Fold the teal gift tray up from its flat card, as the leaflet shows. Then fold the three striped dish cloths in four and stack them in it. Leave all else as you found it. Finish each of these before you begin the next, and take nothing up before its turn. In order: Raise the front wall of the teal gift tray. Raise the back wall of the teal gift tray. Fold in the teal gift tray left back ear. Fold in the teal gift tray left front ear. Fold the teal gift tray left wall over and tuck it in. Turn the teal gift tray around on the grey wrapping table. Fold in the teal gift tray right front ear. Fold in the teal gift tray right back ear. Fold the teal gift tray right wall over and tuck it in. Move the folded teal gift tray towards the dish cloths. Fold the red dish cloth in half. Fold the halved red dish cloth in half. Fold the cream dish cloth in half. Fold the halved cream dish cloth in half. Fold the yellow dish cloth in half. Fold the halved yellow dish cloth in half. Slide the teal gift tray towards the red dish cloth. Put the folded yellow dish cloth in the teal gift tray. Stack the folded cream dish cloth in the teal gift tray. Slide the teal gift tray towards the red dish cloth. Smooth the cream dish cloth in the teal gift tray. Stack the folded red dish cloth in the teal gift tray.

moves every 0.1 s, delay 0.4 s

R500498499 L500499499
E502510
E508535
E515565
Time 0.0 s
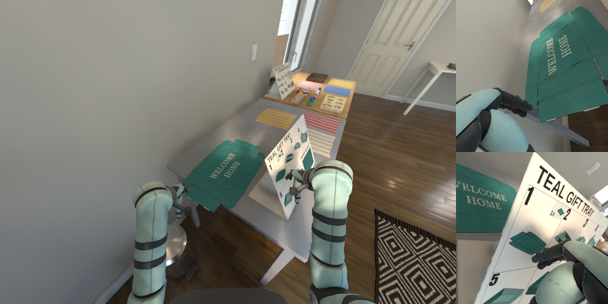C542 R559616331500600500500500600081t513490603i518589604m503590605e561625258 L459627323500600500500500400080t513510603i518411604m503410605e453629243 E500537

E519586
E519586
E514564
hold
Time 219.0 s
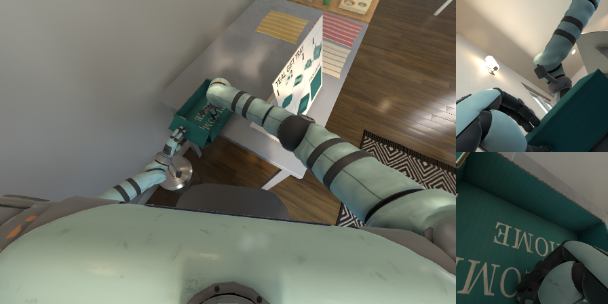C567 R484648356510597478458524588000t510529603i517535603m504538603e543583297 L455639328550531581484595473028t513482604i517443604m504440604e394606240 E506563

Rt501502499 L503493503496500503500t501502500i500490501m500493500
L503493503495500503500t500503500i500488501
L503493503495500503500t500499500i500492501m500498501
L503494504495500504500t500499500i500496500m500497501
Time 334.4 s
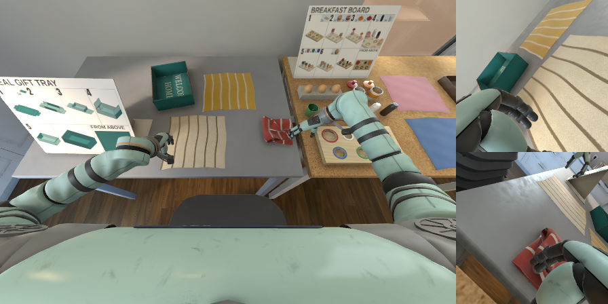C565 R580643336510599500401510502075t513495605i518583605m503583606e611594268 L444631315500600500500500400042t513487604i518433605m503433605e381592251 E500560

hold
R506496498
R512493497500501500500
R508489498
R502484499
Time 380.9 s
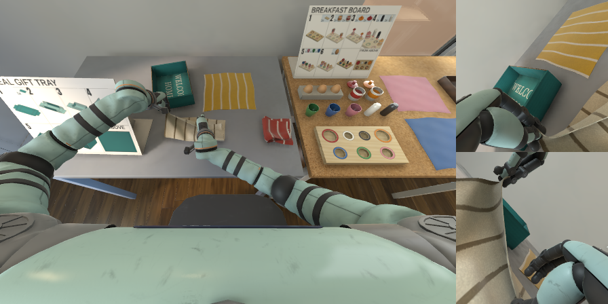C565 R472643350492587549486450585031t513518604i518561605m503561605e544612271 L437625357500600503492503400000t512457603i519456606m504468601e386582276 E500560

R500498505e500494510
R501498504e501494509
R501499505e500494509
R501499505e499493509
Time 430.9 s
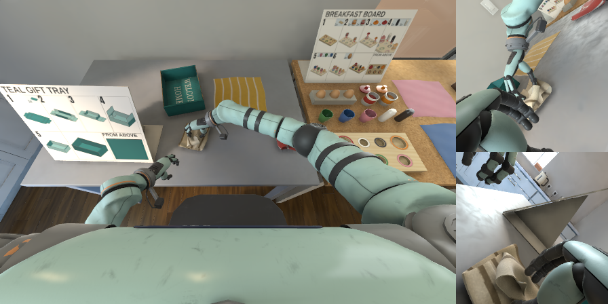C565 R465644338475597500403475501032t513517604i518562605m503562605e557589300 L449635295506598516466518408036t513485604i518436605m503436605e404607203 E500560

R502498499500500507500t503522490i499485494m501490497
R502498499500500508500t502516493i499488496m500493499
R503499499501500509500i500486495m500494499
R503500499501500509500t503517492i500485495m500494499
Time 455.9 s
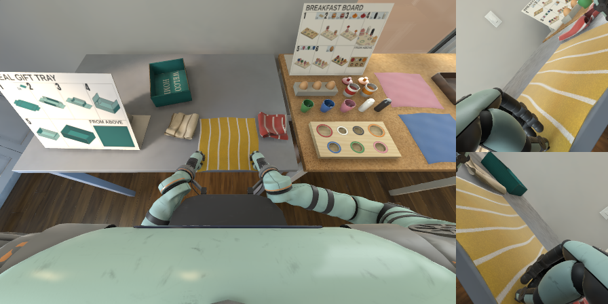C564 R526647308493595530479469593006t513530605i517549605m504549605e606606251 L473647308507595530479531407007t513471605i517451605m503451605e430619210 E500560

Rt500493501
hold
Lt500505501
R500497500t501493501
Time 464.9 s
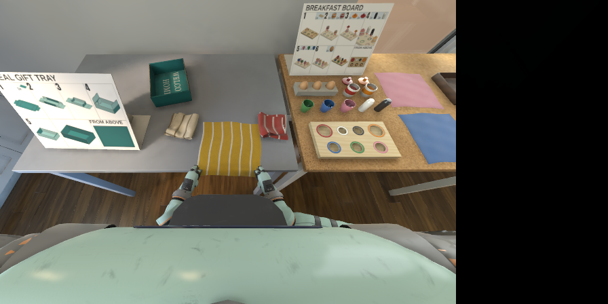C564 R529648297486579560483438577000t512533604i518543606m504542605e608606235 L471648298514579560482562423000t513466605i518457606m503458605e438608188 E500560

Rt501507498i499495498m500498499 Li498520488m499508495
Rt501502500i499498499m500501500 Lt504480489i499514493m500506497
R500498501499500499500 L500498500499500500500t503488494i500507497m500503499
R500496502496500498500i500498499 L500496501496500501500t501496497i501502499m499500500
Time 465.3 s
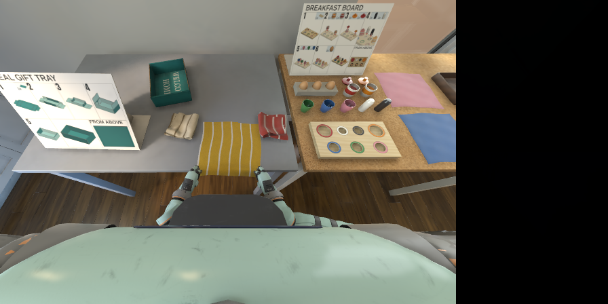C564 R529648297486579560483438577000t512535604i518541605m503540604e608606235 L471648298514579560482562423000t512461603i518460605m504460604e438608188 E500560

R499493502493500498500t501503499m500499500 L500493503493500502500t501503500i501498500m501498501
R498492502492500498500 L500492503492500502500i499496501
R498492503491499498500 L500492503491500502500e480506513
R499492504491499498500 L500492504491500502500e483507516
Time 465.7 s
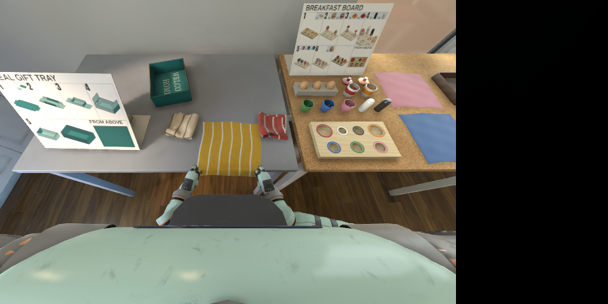C564 R529648297487580559482440578000t512535604i518542605m503541605e608606235 L471648298514580559482560422000t511459602i520462604m502460604e437608188 E500560

R499492504491500498500 L501493504491500502500e488508516
R500493505491500498500 L501493505491500502500e493508516
R500493505492500498500 L501493505491500502500t499502500e497508516
R499492505492500498500 L501493505491500502500e500508516
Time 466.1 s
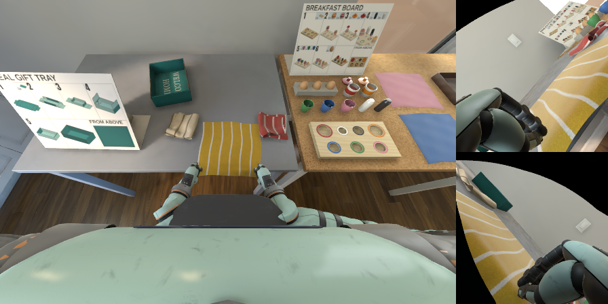C564 R529646298489587548480451585000t512535604i519542605m503541605e609606237 L471645299511587548480550415000t511461601i520459605m503458605e430610192 E500560

R499493504492500498500 L501494504492500502500e503508515
R499495502495500499500 L500495502495500502500
R499498501498500499500 L500497500498500501500
L500498500t499502501
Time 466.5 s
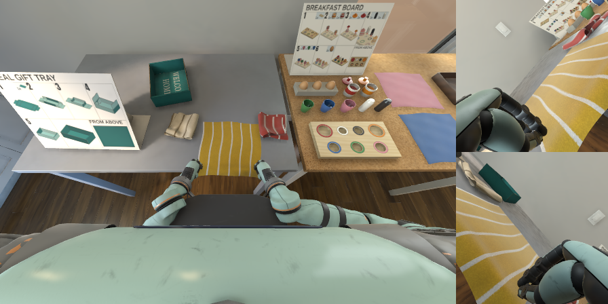C565 R529643299492593535479464591000t512535604i519542605m503541605e609605242 L472643300508594534479535409000t511461601i519459605m503458605e426615201 E500560

R500499499
Li501499501
hold
R500499499501499501500t500500499i499500500m500502500 L499499499501501500500t499505501i501497501m499497501
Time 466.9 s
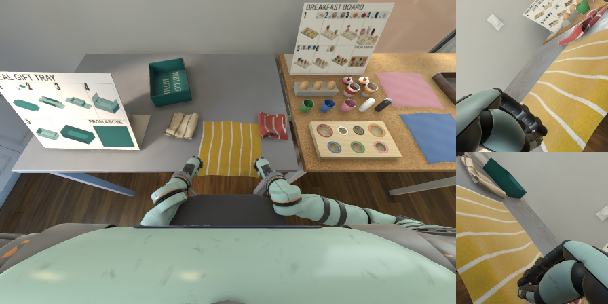C565 R529642300493595530478469593000t512535604i519542605m503541605e608606243 L472642301507595530478531407000t511461601i519459605m503458605e427616203 E500560

R501499498502498501500t500491501i501510502m500511502 L499499498502502499500t499515502i501490502m498487502
R501499498502497501500t500480501i501522502m499522501 L499499497503503498500t499525502i501479502m499478502
R501499497503497501500t501478501i499523500m500523500 L499499497503504499500t500525501i500475501m500480500
R500499497503497501500i499516498 L499499498503504499500t501516500i499484499m501485499
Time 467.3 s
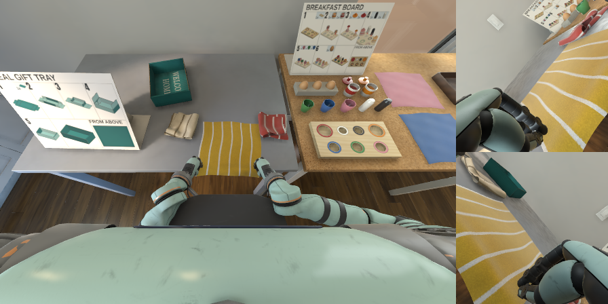C565 R529642300493595531478468592000t512535604i518542605m503541605e609605243 L472642301507595530478531408000t511462602i521457606m503458605e426616203 E500560

R500499497503496501500m501508499 L499500498503504499500i498489498m501492499
R501499498503496501500 L498500497503504499500t501502500i498495498
R501499498503497501500 L498499497503503499500m501499500
R501499497503497501500 L499499497503503499500t501500501
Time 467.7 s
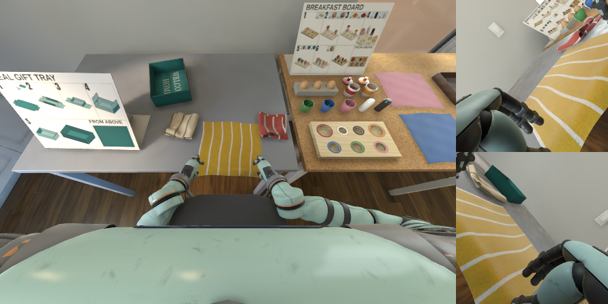C565 R529642299490594534475465590034t513516605i518563607m503562606e611604243 L472642300510594534474535410035t511485604i521439608m502438606e423614202 E500560

R501500497503496501500 L499500497503504499500
R501500498503496501500 L499500497503504498500t501499501i499501500
R501499498503497501500 L498500498503503498500
R501499497503497502500 L498500498503503499500
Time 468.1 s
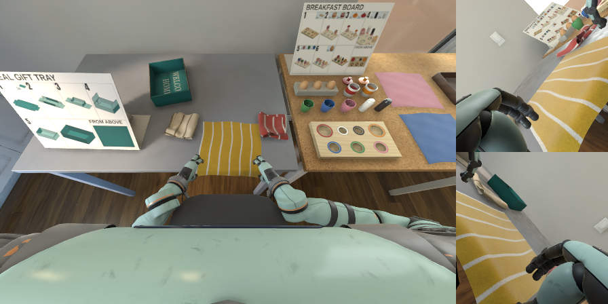C565 R530642298487592537470460587043t513511605i518567605m503567605e614601242 L471642299513592537470540413045t511490603i519432606m503432606e418613202 E500560

R501499497503496502500 L499499497503504499500
R501501498504497501500t500495499i500505500m500505500 L499501498504504499500t500505500i500494500m500495500
R501504500505497502500t500494499i500507500m500506500 L499504500505503498500t500506500m500494500
R502506500505497503500t500494500 L498507500505503497500
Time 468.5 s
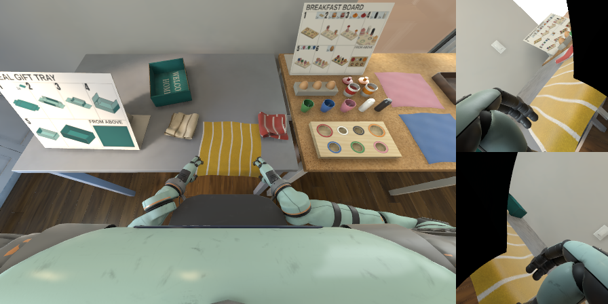C565 R530642297483590541467456583043t513511605i518567605m503567605e616599242 L471642298517590541466544417044t512489605i518433606m503432606e413611201 E500560

R502507500505497503500t500497500m500503500 L498507500505504497500
R501508500505497502500 L498507500505504498500
R501508500505496502500 L498507500505503498500
R502507500505496503500 L498508500505503497500
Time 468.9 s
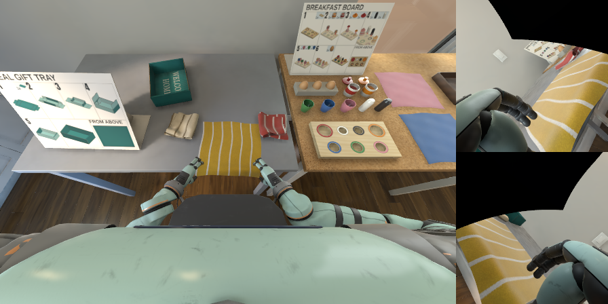C565 R530643297478586546464449578052t513507604i518572605m503572605e618597240 L471644298522586546463551422052t512493605i518428606m503428606e410609201 E500560

R502507500505497503500 L498508500505503497500
R501507500503497502500 L499507500503503498500
R500506500 L500506500
R500506500500500500500 L500505500
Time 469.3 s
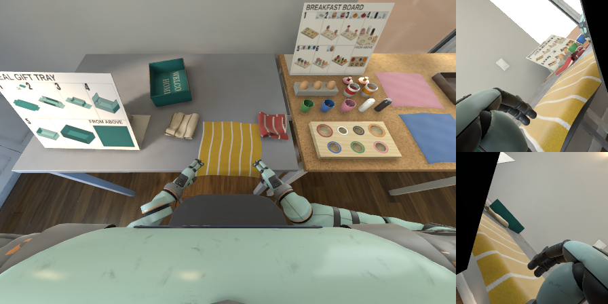C565 R531648297472581552462441571056t513505604i518574605m503574605e618597238 L470648298528581551461559429055t512494605i518427606m503427606e408608201 E500560

R500506500 L500505500
R500504499 L500504500
hold
R499499500
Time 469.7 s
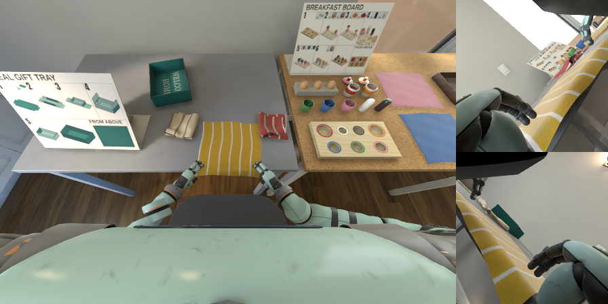C565 R531651297469579553461438568056t513505604i518574605m503574605e617598238 L470651298531579553460561432055t512494605i518427606m503427606e409609201 E500560

hold
hold
hold
L499500499
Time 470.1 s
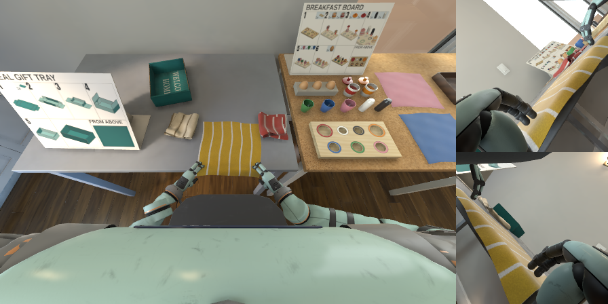C565 R531652297469579553461438569056t513505604i518574605m503574605e617598237 L470652298531579553460561432055t512494605i518427606m503427606e409609201 E500560

R500499500 L499501499
R500500500 L500501500
R500500501
R500499502 L500500500
R500499503 L500501501
R500499504
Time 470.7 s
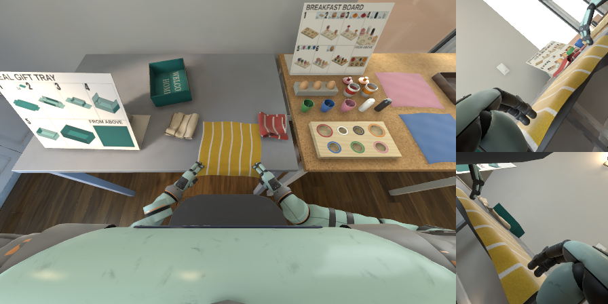C565 R531652297469579553461439569056t513505604i518574605m503574605e617598238 L470653298531579553460561432055t512494605i518427606m503427606e409609201 E500560

R500499504 L499500500
R500499504 L499501500i500499499m500500499
R500499503
hold
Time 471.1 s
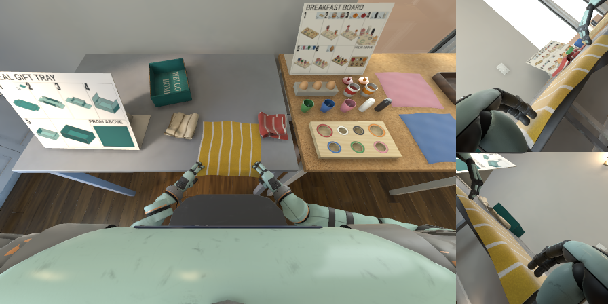C565 R531653298469579553461439569056t513505604i518574605m503574605e616599238 L470654298531579553460561432055t512494605i518427606m503426606e410609202 E500560

hold
Li500501500m501501500
L500499500
R499499499 Lm500502500
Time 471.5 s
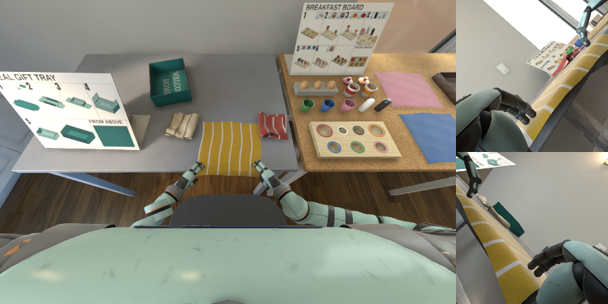C565 R531653299469579553461439569056t513505604i518574605m503574605e616599239 L470654298531579553460561432056t512495605i518426605m503425605e410609202 E500560

R499499497
R500499496 Lm500502501
R500499496 Li500501501
R500499496
R500501498
R500502500 L500500500500500500500i500501500m500502500
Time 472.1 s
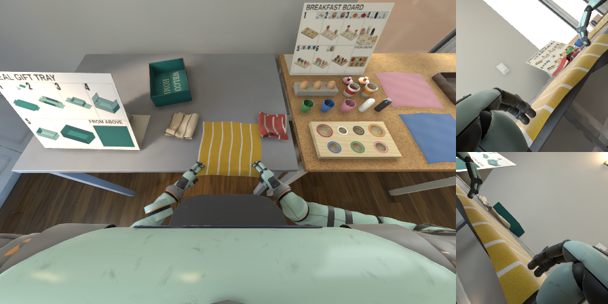C565 R531653298469579553461439569056t513505604i518574605m503574605e616599238 L470654298531579553460561432056t512495605i518426605m504426605e410609202 E500560

R499502500
R499501500
L500500501500500500500
R500500501
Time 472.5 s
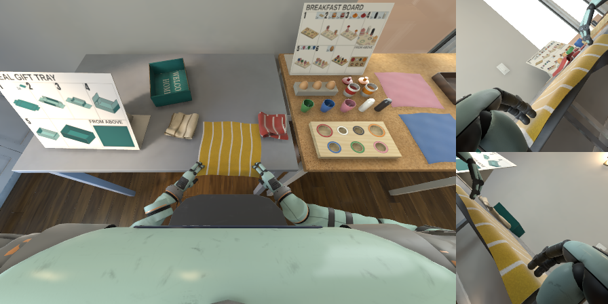C565 R531653297469579553461439569056t513505604i518574605m503574605e616599238 L470654298531579553460561432056t512495605i518426606m504426606e410609202 E500560

R500500504i500499500
R500500506m500498500
R500500506
R500500506i499499501m500498501
R500500506
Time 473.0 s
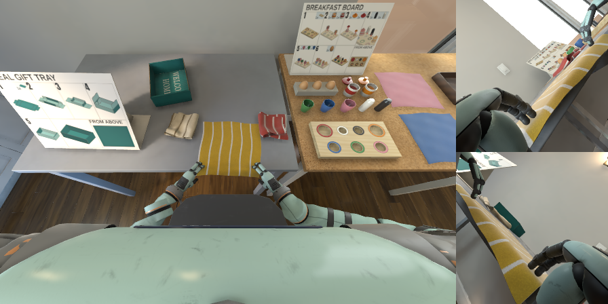C565 R531654298469579553461438568057t513505604i518574605m503575605e616599238 L470654298531579553460562432056t512495605i518426605m504426605e410609202 E500560

hold
R500500503 Lm500502499
Rm500497500 Li500501499
R499500501
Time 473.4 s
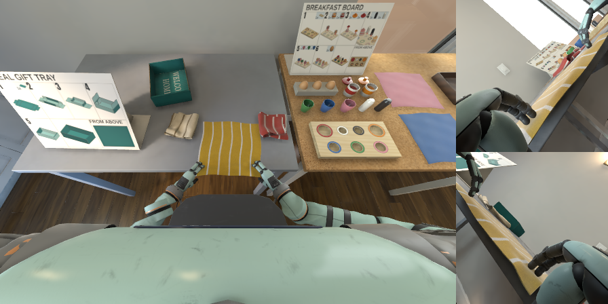C565 R531654300469579553461438568057t513505604i518574605m503574605e616599239 L470654298531579553460562432056t512495605i518426605m504426605e410609202 E500560

Lm500502500
Ri500498499 Li500501500
hold
Ri501498499m500497500 Li500501501
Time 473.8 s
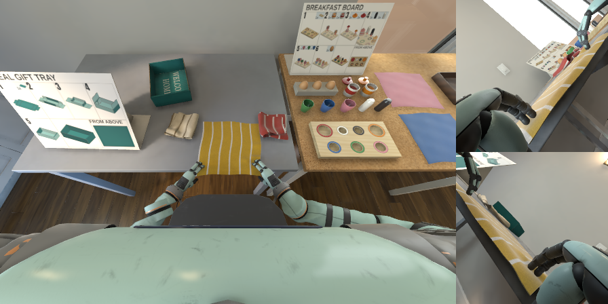C565 R531654301469579553461438568057t513505604i517574606m504575606e616599239 L470654298531579553460562432056t512495605i518426605m504426605e410609202 E500560

Ri501499500
hold
Lm500502501
R500500501t500501500i500498500m500498500 L500499501t500495500i500505500m500505500
R500499501t500510500i500493500m500497500 L500498502m500505500
R499498502t500503500i500497500m500498500 L501498502i500505500m500505500
R499498502t500506500i499495500m500497500 L501498502t501500500i500501500m500502500
R500498502500500499500t500499500i499499500m500497500 L501497503t501492500i500506500m500503500
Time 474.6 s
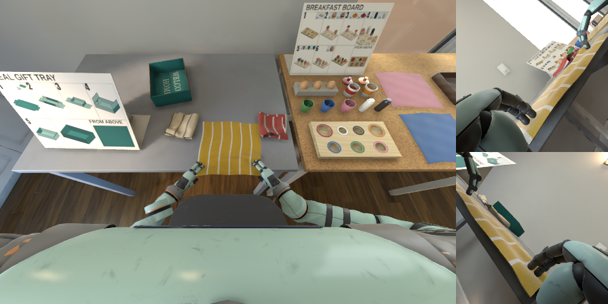C565 R531654301469579553461438568056t513505604i518573605m503574605e616599239 L470654298531579553460562432055t512495605i518427605m504427605e410609202 E500560

R500498502t500499500m500497500 L501497503t500499500i500502500
R499498502t500504500i500495500m500495500 L501497503500499500500t500496500i500505500m500505500
R498497501t500504500m500495500 L501497502t500496500i500505500m500505500
R498496499i500495500m500495500 L501496501t500496500i500505500m500505500
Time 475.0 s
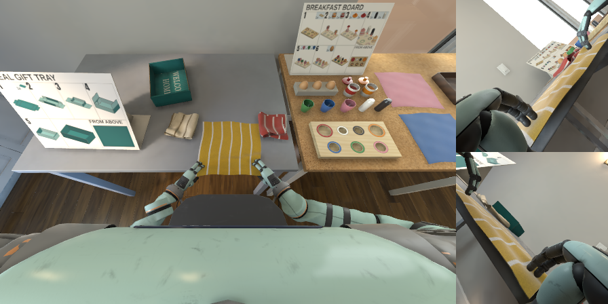C565 R531653301469579553461438568049t513510604i518570605m504572605e616599239 L470653299531579553460562432048t512491605i518430605m504430605e410610202 E500560

R498496499t500503500m500499500 L501497501t500496500i500505500m500505500
R498497499t501514498i500491499m500496499 L501497501t500491498i500507499m500503499
R498497500t502523494i500485497m500492498 L501497502t501478494i499515496m500507498
R498497500 Lt502472490i499519494m500510497
